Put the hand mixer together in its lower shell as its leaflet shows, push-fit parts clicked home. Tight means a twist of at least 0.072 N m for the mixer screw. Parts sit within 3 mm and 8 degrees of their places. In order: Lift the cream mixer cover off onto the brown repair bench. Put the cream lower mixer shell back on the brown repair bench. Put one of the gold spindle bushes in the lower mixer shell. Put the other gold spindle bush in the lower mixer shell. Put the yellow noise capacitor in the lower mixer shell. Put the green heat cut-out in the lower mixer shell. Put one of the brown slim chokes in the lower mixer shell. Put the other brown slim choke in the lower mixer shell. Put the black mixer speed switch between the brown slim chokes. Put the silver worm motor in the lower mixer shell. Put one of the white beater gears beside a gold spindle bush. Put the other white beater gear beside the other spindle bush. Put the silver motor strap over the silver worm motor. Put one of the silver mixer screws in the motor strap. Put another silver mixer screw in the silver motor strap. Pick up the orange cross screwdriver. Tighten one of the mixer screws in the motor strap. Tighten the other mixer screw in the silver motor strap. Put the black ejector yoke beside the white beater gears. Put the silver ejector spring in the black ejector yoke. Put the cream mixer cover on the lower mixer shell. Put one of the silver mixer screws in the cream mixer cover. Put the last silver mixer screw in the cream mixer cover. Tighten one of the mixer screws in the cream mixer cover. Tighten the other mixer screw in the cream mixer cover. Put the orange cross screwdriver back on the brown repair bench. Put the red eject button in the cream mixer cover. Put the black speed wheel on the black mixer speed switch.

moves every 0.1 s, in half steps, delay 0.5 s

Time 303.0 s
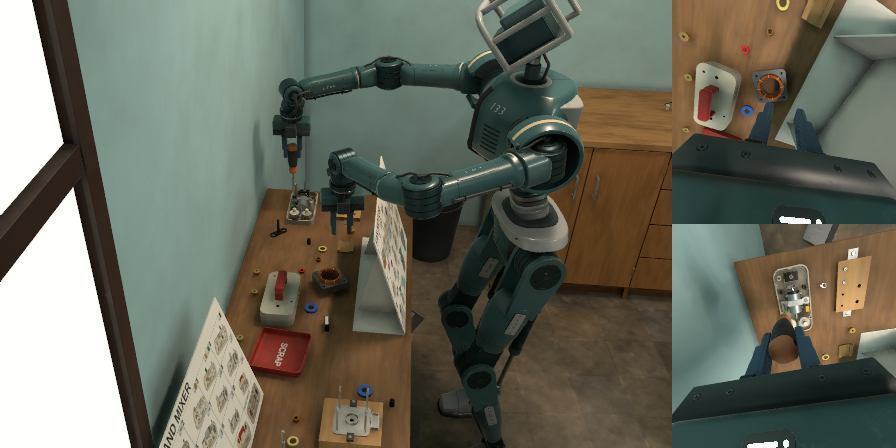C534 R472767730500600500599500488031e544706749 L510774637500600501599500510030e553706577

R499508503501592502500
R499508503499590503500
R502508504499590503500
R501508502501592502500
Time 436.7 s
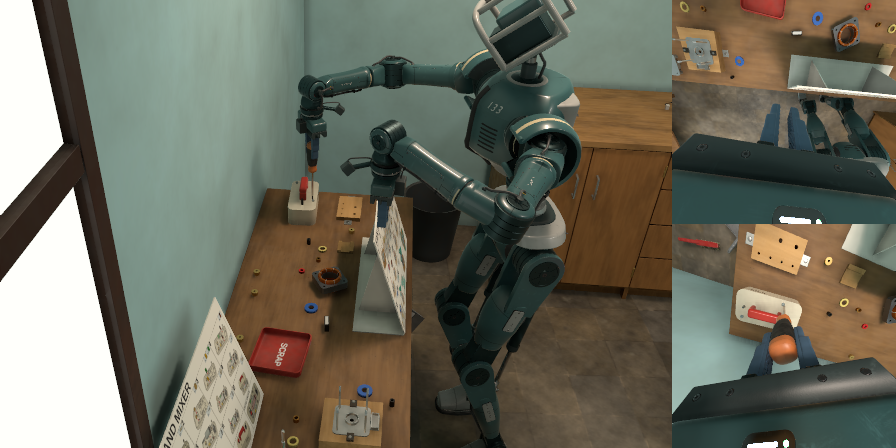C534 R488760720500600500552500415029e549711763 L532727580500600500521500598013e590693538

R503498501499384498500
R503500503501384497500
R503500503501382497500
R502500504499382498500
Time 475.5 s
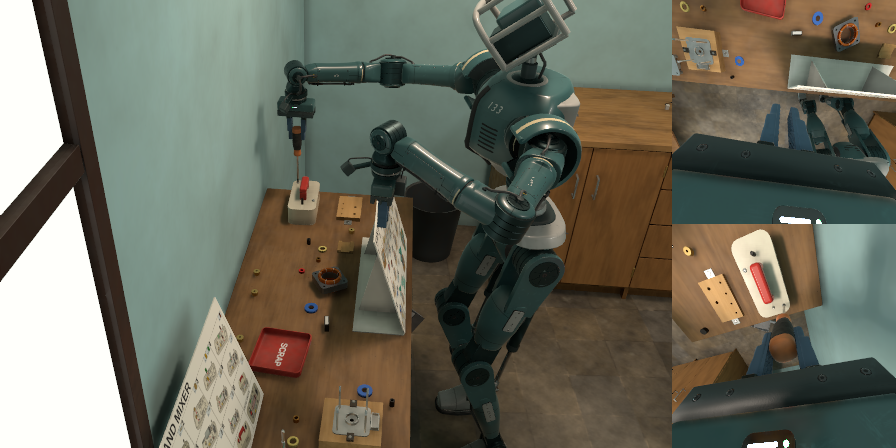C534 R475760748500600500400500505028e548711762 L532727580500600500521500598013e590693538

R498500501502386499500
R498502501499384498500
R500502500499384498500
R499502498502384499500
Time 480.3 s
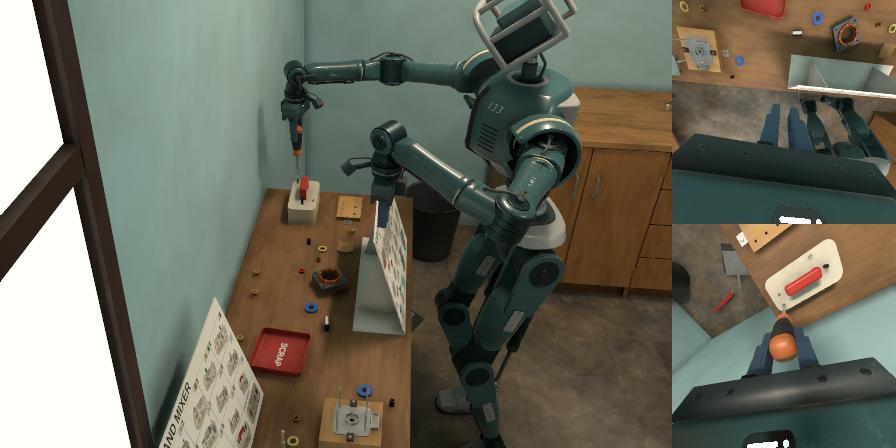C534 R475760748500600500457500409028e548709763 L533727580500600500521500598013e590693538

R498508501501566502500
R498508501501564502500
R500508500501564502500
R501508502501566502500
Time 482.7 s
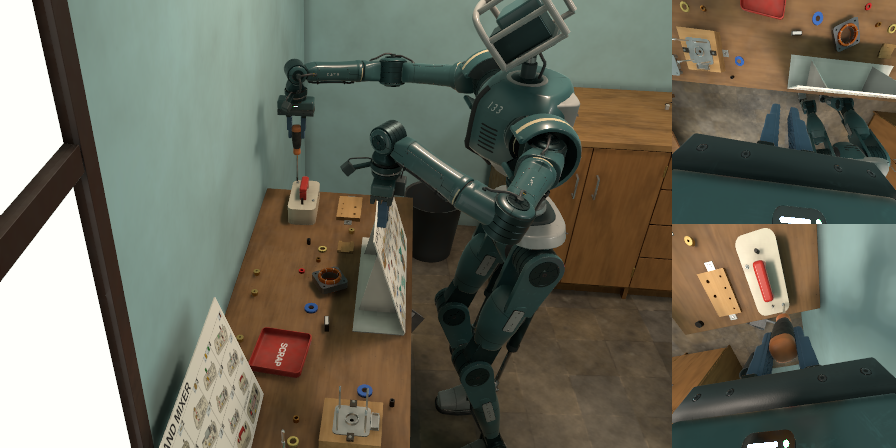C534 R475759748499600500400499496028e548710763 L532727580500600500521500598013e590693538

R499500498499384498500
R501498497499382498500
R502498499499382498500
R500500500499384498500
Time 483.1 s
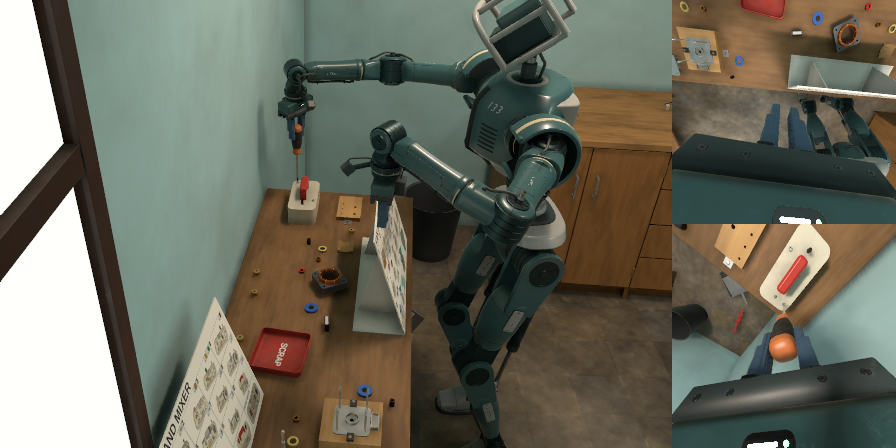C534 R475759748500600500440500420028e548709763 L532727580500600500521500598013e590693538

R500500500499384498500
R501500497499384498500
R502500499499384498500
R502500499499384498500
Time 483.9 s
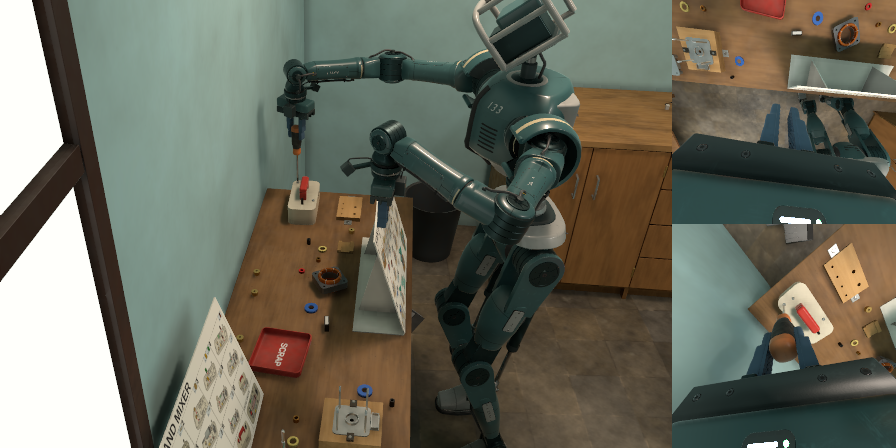C534 R475759747500600500591500459028e548707763 L532727580500600500521500598013e590693538

R500500500500434500500
R501500502500478500500
hold
hold
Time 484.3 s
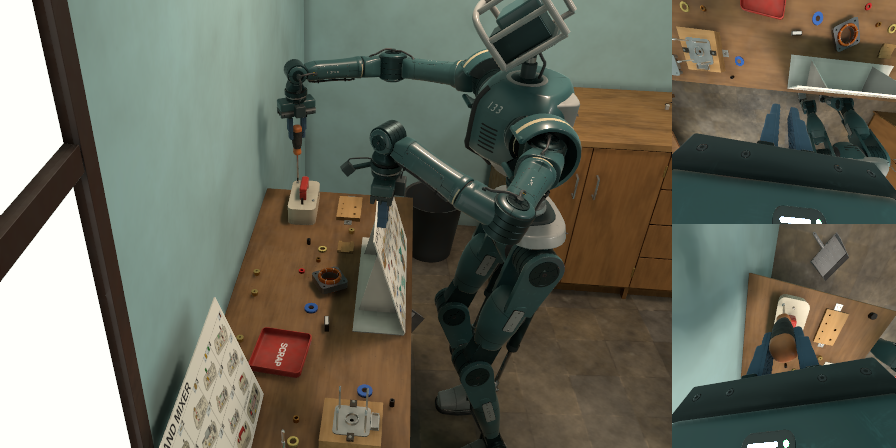C534 R475759747500600500589500546028e548706764 L532727580500600500521500598013e590693538

hold
R499510498
R501520497500504500500
R501520497500526500500
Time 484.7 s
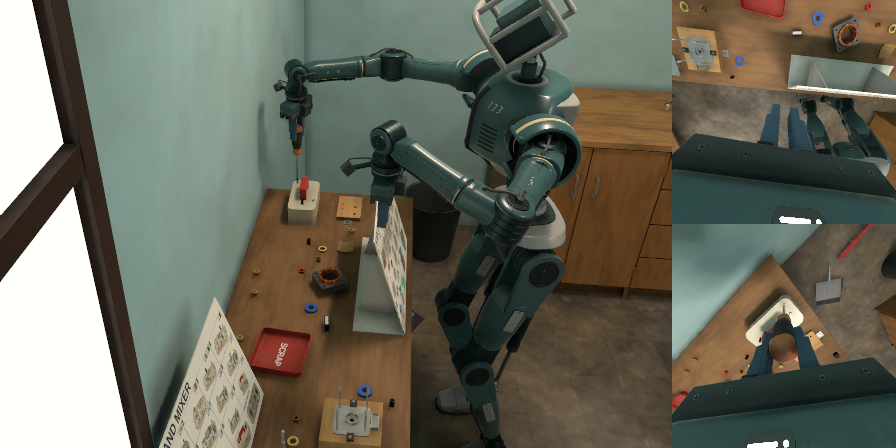C534 R475759747500600500554500584028e548706764 L532727580500600500521500598013e590693538

R499518498500550500500
R498514501500562500500
R498510501500564500500
R500510500500564500500
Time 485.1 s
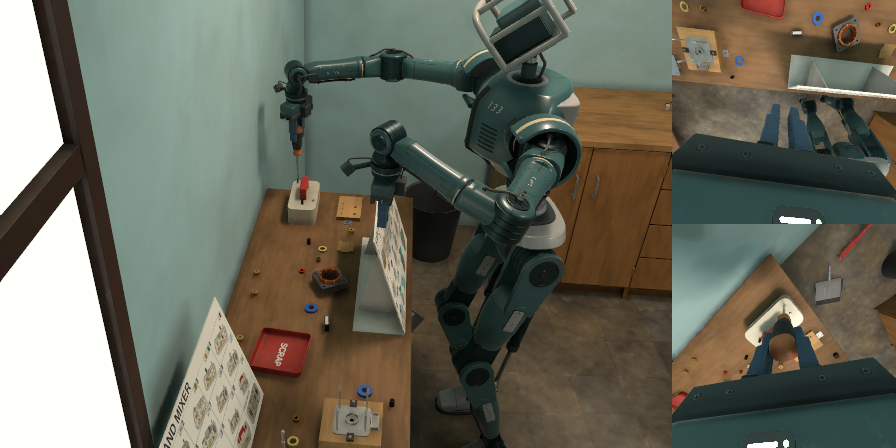C534 R475760747500600500555500584029e548706764 L532727580500600500521500598013e590693538

R500508500501564502500
R500508500498564501500
R498508501498566501500
R500508500500566500500
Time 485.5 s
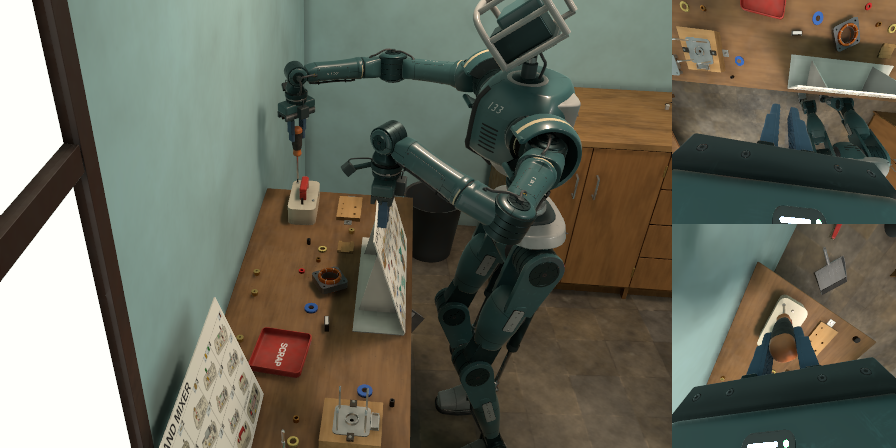C534 R475760747500600500582500558028e548706763 L533727580500600500521500598013e590693538

R500508500500564500500
R500508500500564500500
R500508500500564500500
R500508500500564500500
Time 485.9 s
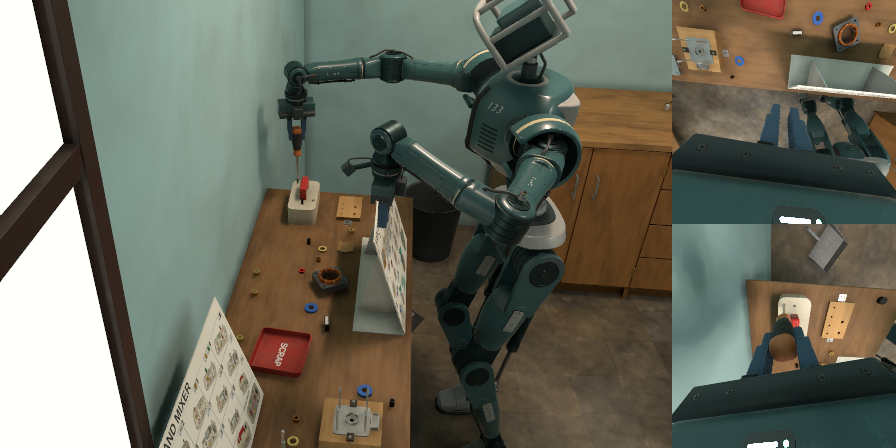C534 R475760747500600500599500513028e548707763 L533727580500600500521500598013e590693538

R500508500501564502500
R500508500501564502500
R500508500498564501500
R498508501498566501500
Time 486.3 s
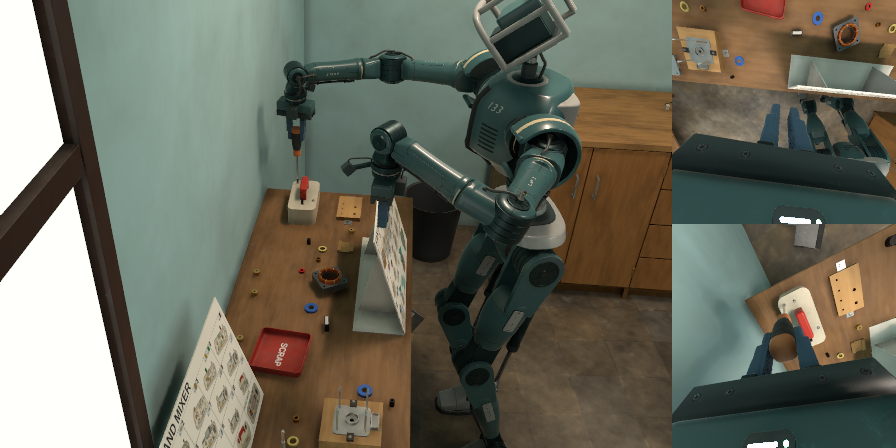C534 R475760747500600500593500465028e548707763 L533727580500600500521500598013e590693538

R500510500500566500500
R500508500500564500500
R500508500500564500500
R500508500500564500500
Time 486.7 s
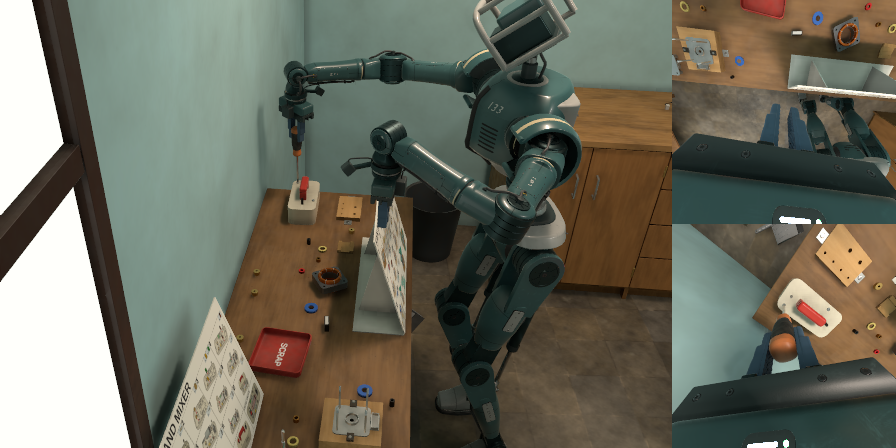C534 R475760747500600500566501425028e548708763 L533727580500600500521500598013e590693538

R500508500500564500500
R500508500498564501500
R500508500499566503500
R500508500501564502500
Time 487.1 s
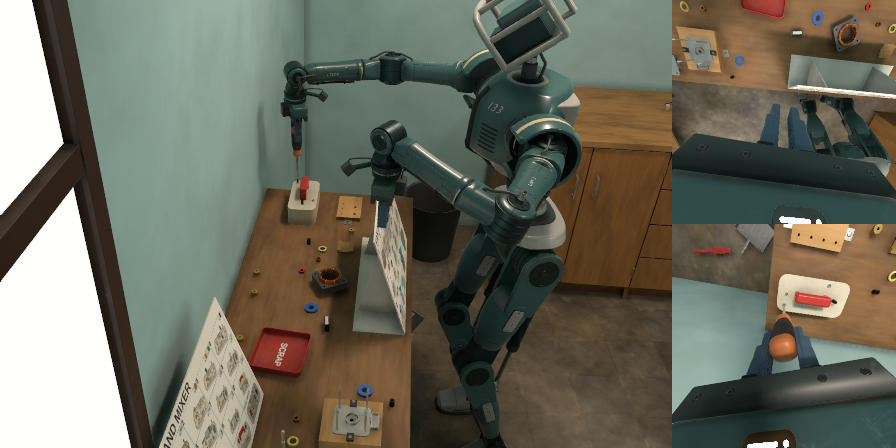C534 R475760747500600500523500403028e548708763 L533727580500600500521500598013e590693538

R500508500500564500500
R500508500498564501500
R500510500499564503500
R500508500501566502500
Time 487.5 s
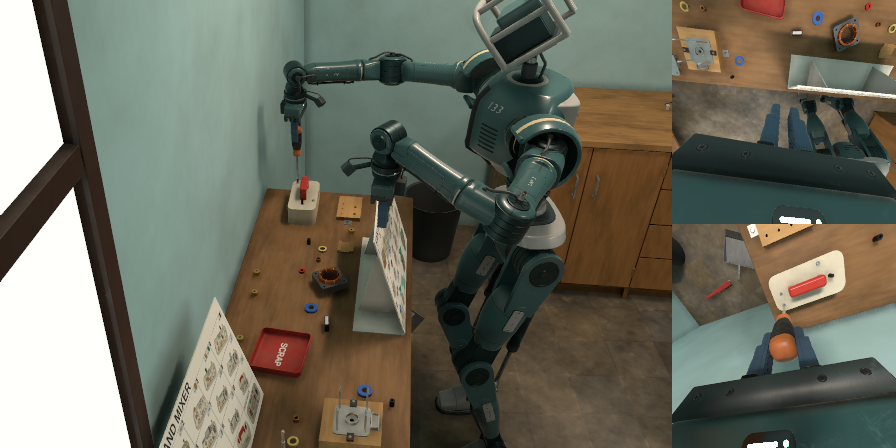C534 R475760748500600500475500403028e548709762 L533727580500600500521500598013e590693538

R500508500500566500500
R500508500498564501500
R502508499499564503500
R502508499501564502500
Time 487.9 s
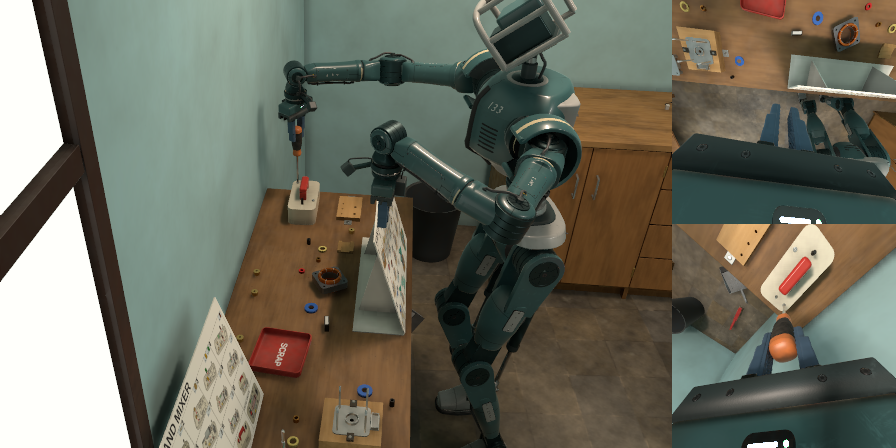C534 R475760748500600500432500426028e548709762 L533727580500600500521500598013e590693538

R500508500500564500500
R500508500498564501500
R500508500498564501500
R500508500500564500500
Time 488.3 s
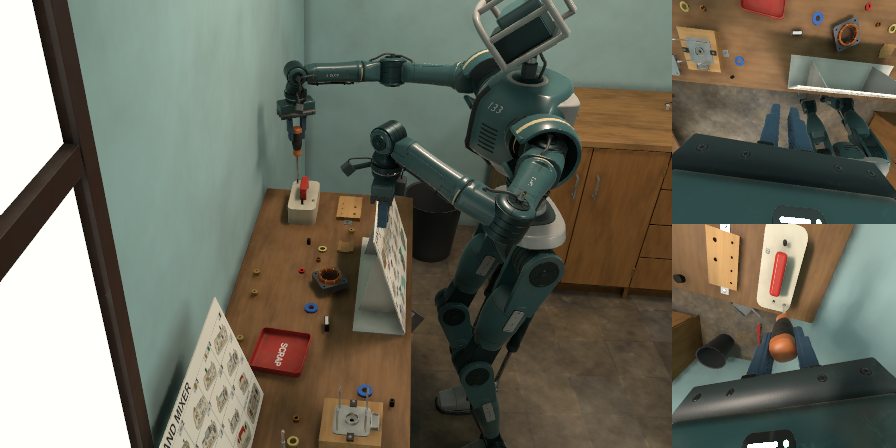C534 R475760748500600500406500467028e548710762 L533727580500600500521500598013e590693538

R499508498500566500500
R502510499501566502500
R502508499499560503500
R500508500498538501500
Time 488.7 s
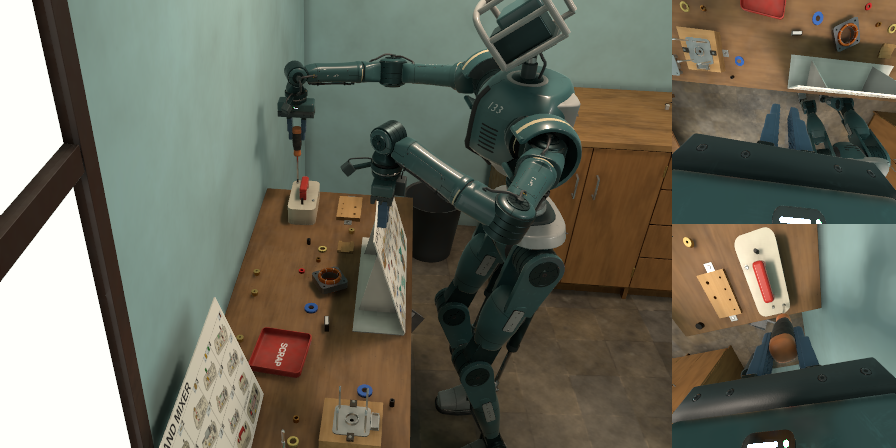C534 R475760748500600500401500515028e548710763 L533727580500600500521500598013e590693538

hold
hold
hold
R500500500
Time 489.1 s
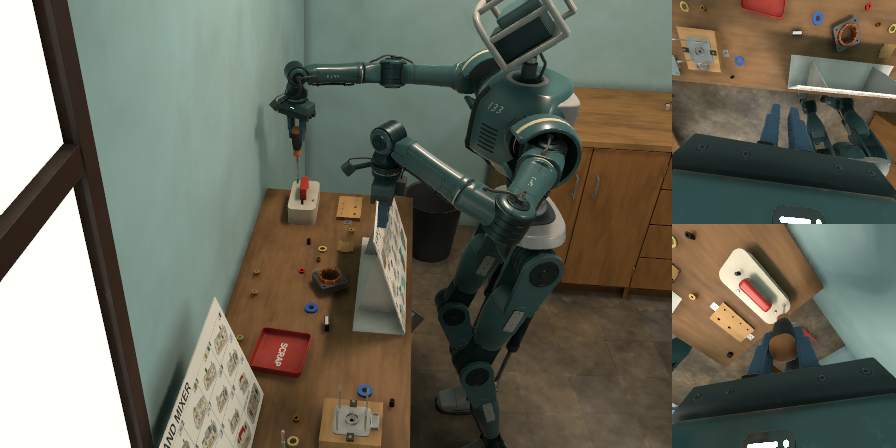C534 R475760747500600501420499559028e548711762 L533727580500600500521500598013e590693538

R500494500500492500500
R500492500499450498500
R498494501499406498500
R498498501499388498500
R497500499499384498500
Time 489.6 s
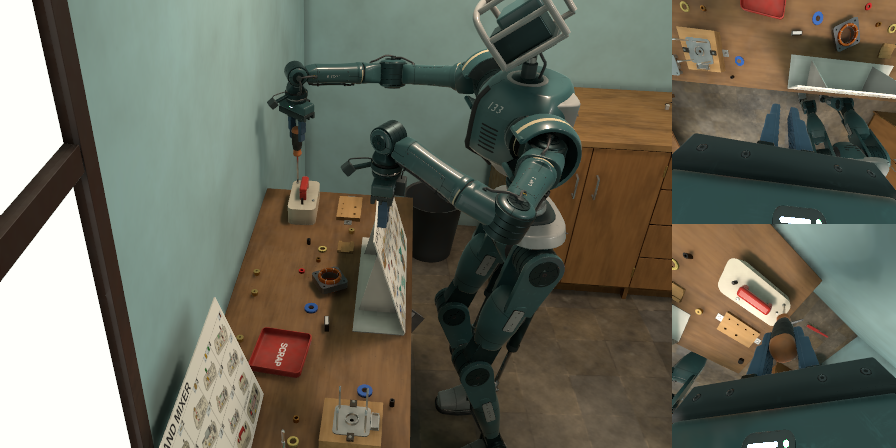C534 R475760748500600500427500568028e548711762 L533727580500600500521500598013e590693538

R498500501499384498500
R498498501499384498500
R500498500499384498500
R499500498499384498500
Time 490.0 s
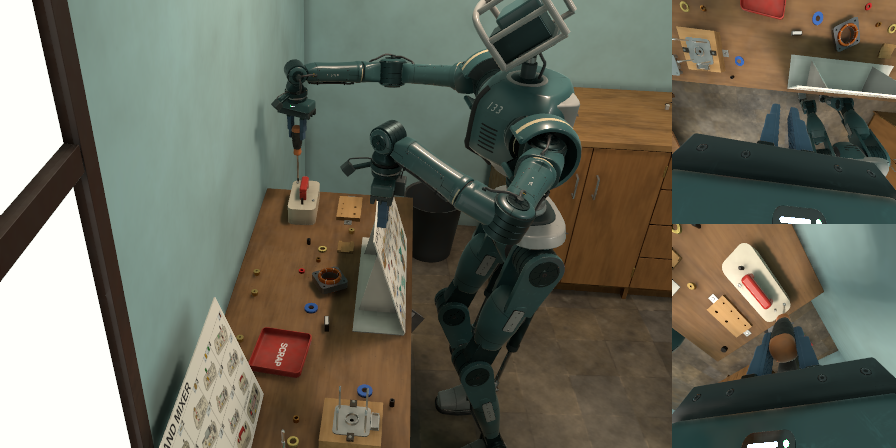C534 R475759748500600500407500536028e548710763 L532727580500600500521500598013e590693538

R499500498499384498500
R499500498499384498500
R499500498499384498500
R499500498499384498500
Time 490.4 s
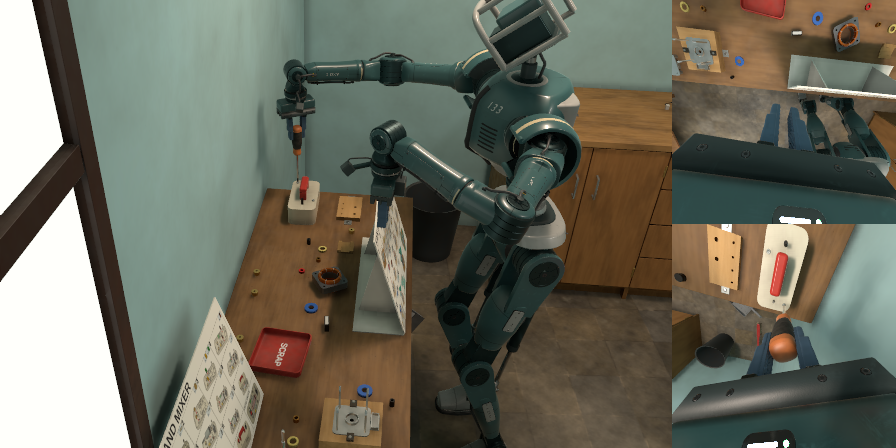C534 R475759748500600500413500450028e548709763 L532727580500600500521500598013e590693538

R500498500499384498500
R502498499499384498500
R502500499499382498500
R502500499499382498500
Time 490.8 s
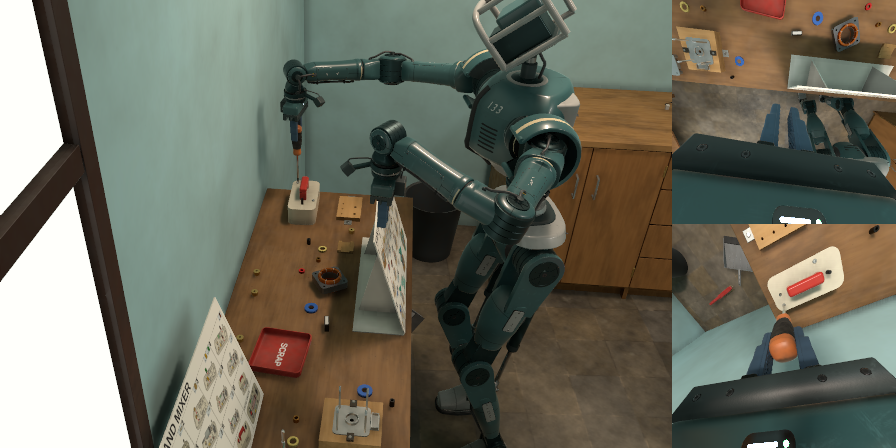C534 R475760747500600500484500401028e548708763 L532727580500600500521500598013e590693538

R502500499499384498500
R502500499499384498500
R500500500499384498500
R500498500499384498500
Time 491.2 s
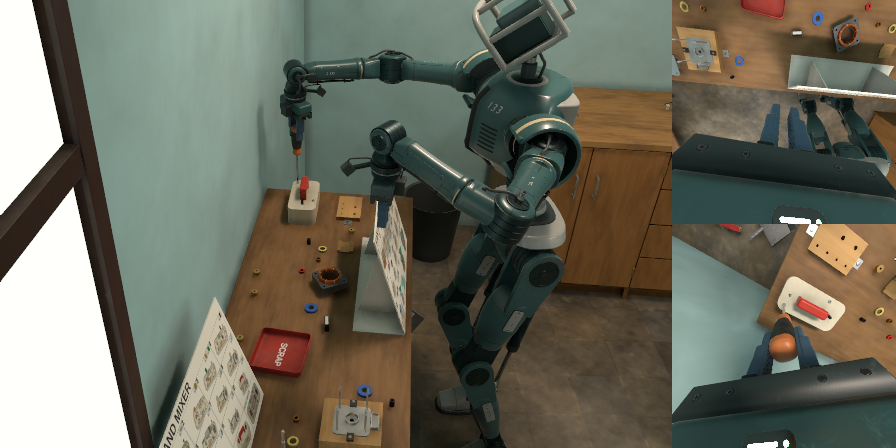C534 R475759747500600500567500426028e548707763 L532727580500600500521500598013e590693538

R503498501501384497500
R503500501501392497500
R501500502499432498500
hold
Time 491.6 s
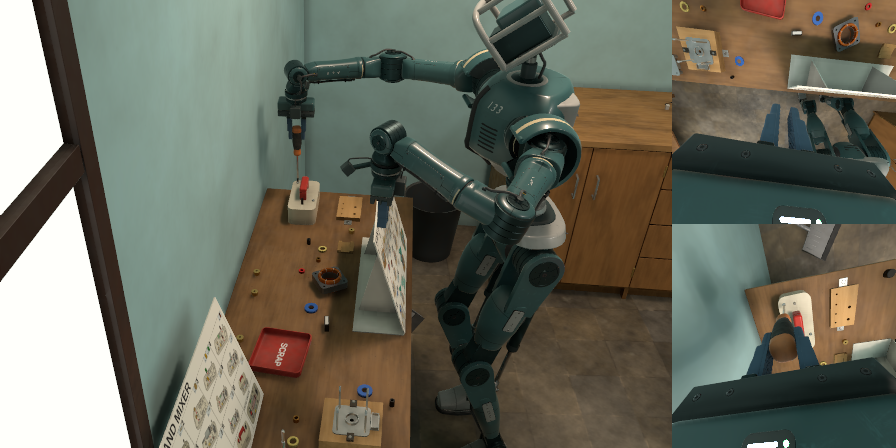C534 R475760747499600500600501506028e548706764 L532727580500600500521500598013e590693538

R500500500500496500500
hold
hold
R500502500
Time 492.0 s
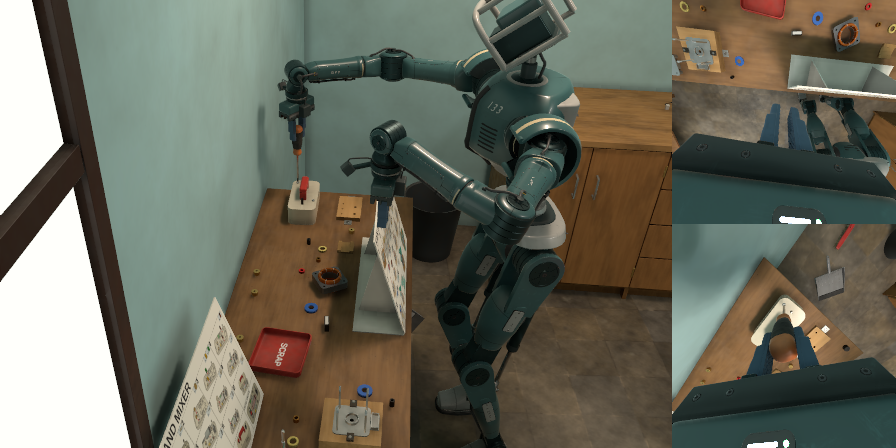C534 R475759747500600500560500580028e549706764 L532727580500600500521500598013e590693538

R500510500
R500520500500504500500
R500520500500528500500
R500518500500552500500
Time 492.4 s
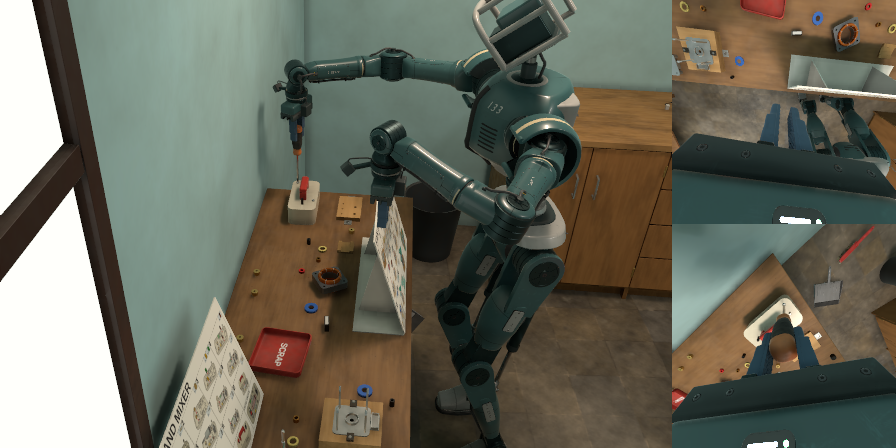C534 R475759747500600500551500586028e549706764 L532727580500600500521500598013e590693538

R500514500500562500500
R500510500500564500500
R500510500500564500500
R500510500500564500500
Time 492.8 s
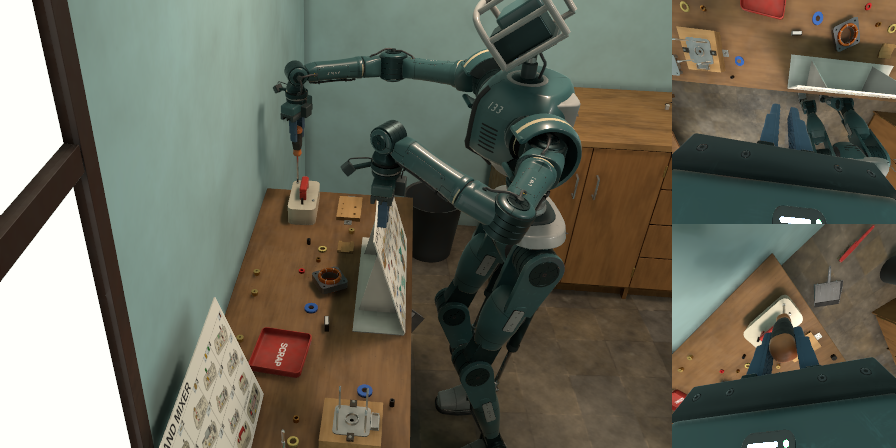C534 R475760747499600500552500585028e548706764 L533727580500600500521500598013e590693538

R500508500500564500500
R500508500498564501500
R501508502498566501500
R500508500500566500500
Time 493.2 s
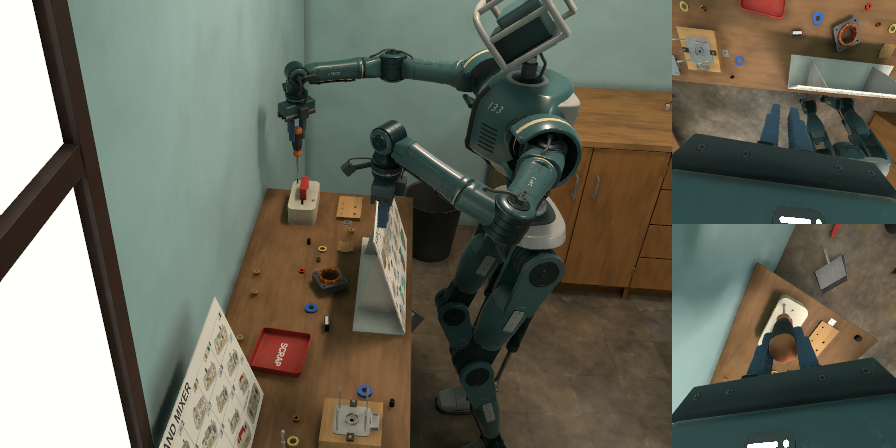C534 R475760747500600500583500556028e548706764 L533727580500600500521500598013e590693538

R500508500500564500500
R500508500500564500500
R500508500500564500500
R500508500500564500500
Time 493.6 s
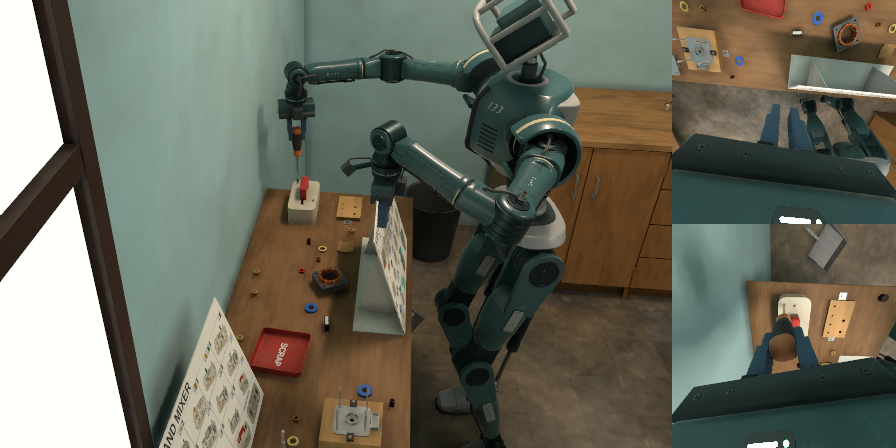C534 R475760747500600500599500510028e548707763 L533727580500600500521500598013e590693538

R500508500498566501500
R500510500498566501500
R500508500500564500500
R500508500500564500500
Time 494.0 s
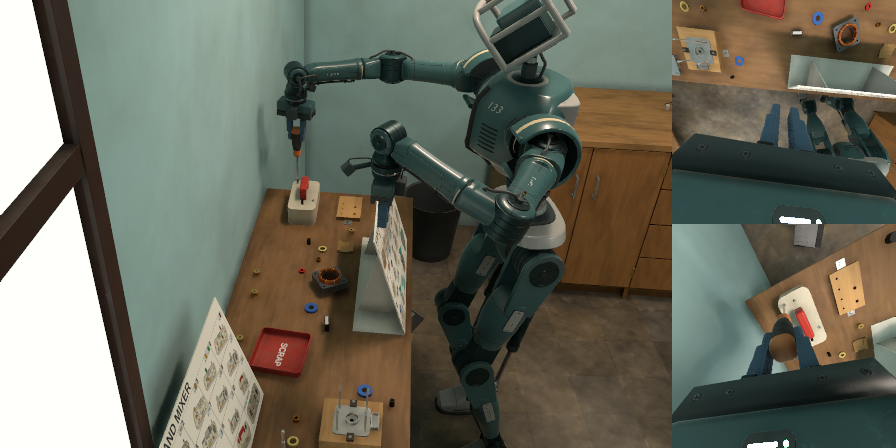C534 R475760747500600500593500462028e548707763 L533727580500600500521500598013e590693538

R500508500500564500500
R500508500500564500500
R500508500498564501500
R501508502499564503500
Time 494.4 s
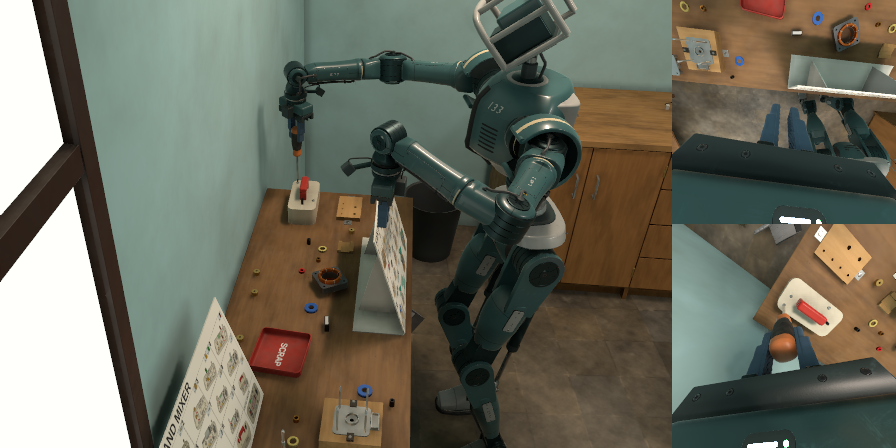C534 R475761747500600500564500423028e548708763 L533727580500600500521500598013e590693538

R502508499500564500500
R500508500500566500500
R500508500500564500500
R500508500498564501500
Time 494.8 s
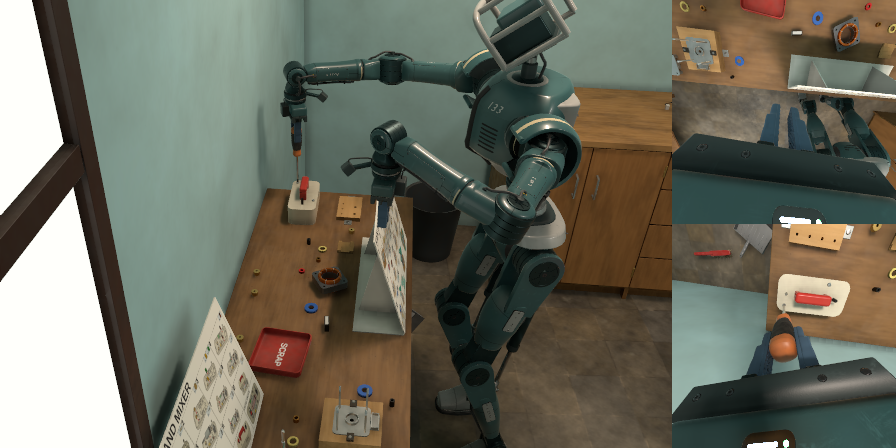C534 R475761747500600501520501402028e548708762 L533727580500600500521500598013e590693538

R502510499498566501500
R502508499501564502500
R502508499500564500500
R501508502498564501500
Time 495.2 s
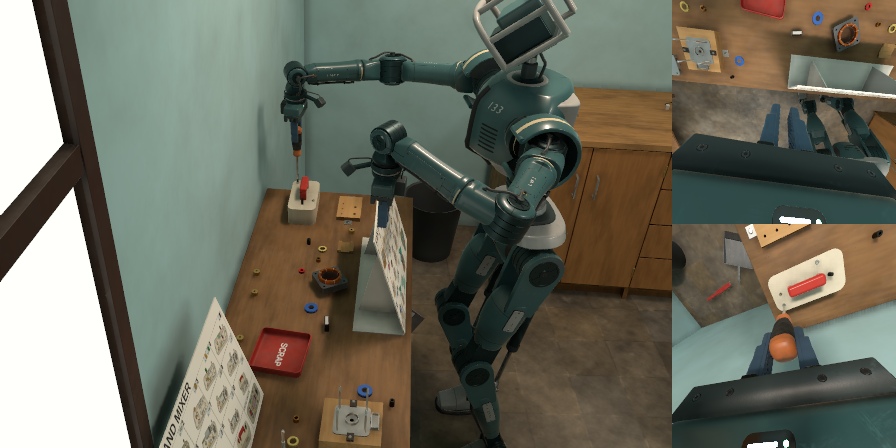C534 R475761747500600500472500404028e548709763 L533727580500600500521500598013e590693538

R500510500498564501500
R500510500500566500500
R502508499500564500500
R502508499500564500500
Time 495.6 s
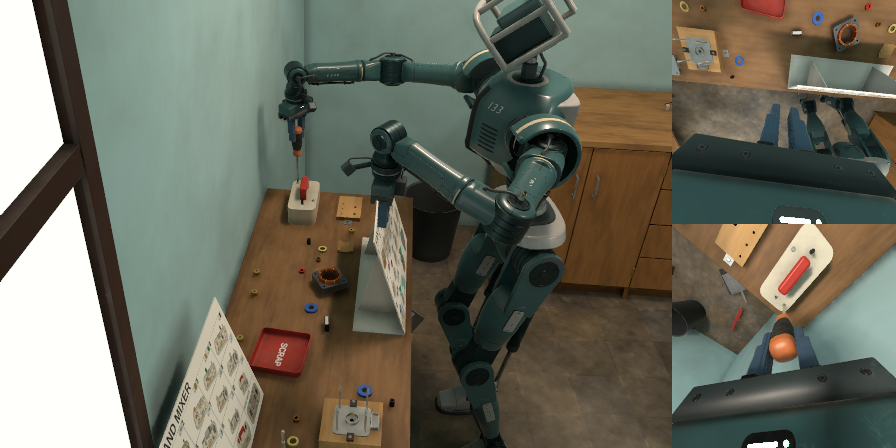C534 R475761747500600501430500428028e548709763 L533727580500600500521500598013e590693538

R500508500498566501500
R502508499498566501500
R502508499500564500500
R502510499500564500500
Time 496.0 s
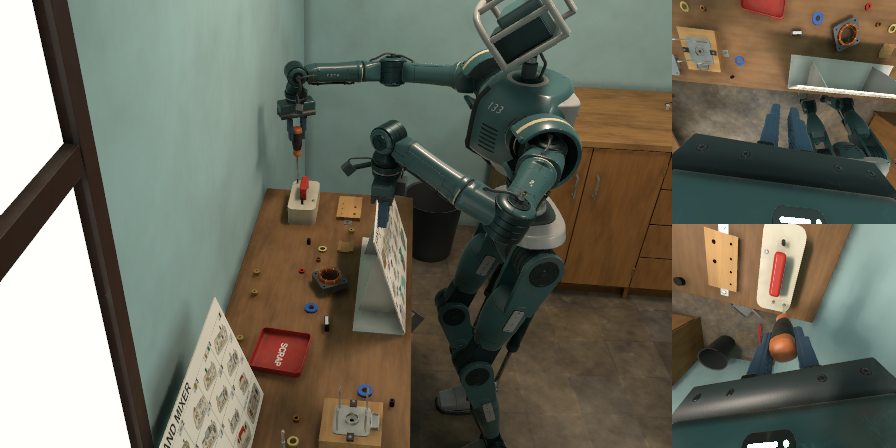C534 R475761748500600500405500469028e548710762 L533727580500600500521500598013e590693538

R502508499500564500500
R502508499500560500500
R500508500500538500500
hold
